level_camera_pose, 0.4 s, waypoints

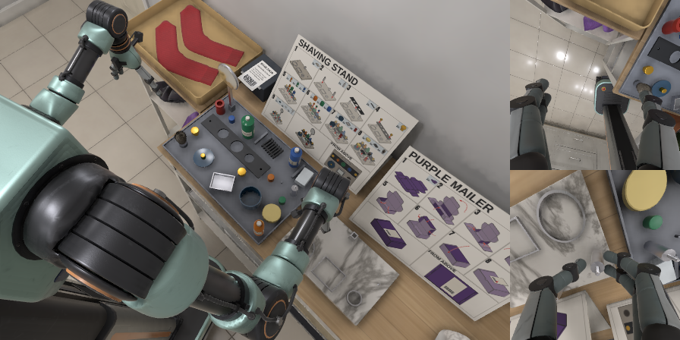R 166 963 290, 0 100 0, -42 0 91, 25, tips 0 -22 146, 12 20 146, -12 20 147. L -356 843 674, 0 100 0, 88 0 -47, 126, tips 0 75 145, 12 -74 147, -12 -74 147. Base. Camera 1032, 0 91 41, 100 0 0
R541741322500600500458500591025t500500500i500500500m500500500 L411711419500600500588500453126t500500500i500500500m500500500 B500500500

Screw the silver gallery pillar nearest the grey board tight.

R542741323500600500402500520025t500499499
